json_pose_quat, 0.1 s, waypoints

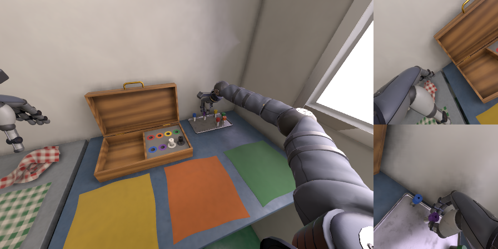R 714 -363 63, 0 1 -100, 100 -1 0, 16, tips 15 31 124, 24 62 125, 6 62 125, -10 40 58, -21 40 52. L 520 279 255, 0 0 -100, -100 0 0, 96, tips 15 12 123, 21 -106 124, 4 -106 125, -13 -107 122, -28 -104 102. Base. Head -20 37. Camera 132 -30 479, 75 -27 -61, -34 -94 0
{"right": {"position": [0.714, -0.363, 0.063], "rotation": [0.002, -0.711, -0.704, -0.003], "gripper": 0.016, "thumb": [0.015, 0.031, 0.124], "index": [0.024, 0.062, 0.125], "middle": [0.006, 0.062, 0.125], "ring": [-0.010, 0.040, 0.058], "little": [-0.021, 0.040, 0.052]}, "left": {"position": [0.520, 0.279, 0.255], "rotation": [0.000, -0.707, 0.707, 0.001], "gripper": 0.096, "thumb": [0.015, 0.012, 0.123], "index": [0.021, -0.106, 0.124], "middle": [0.004, -0.106, 0.125], "ring": [-0.013, -0.107, 0.122], "little": [-0.028, -0.104, 0.102]}, "base": [0.000, 0.000, 0.000], "head": [-0.350, 0.650]}

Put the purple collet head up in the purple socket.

{"right": {"position": [0.713, -0.363, 0.076], "rotation": [0.001, -0.710, -0.704, -0.003], "gripper": 0.001, "thumb": [0.016, 0.040, 0.122], "index": [0.023, 0.056, 0.124], "middle": [0.006, 0.058, 0.124]}, "head": [-0.349, 0.654]}
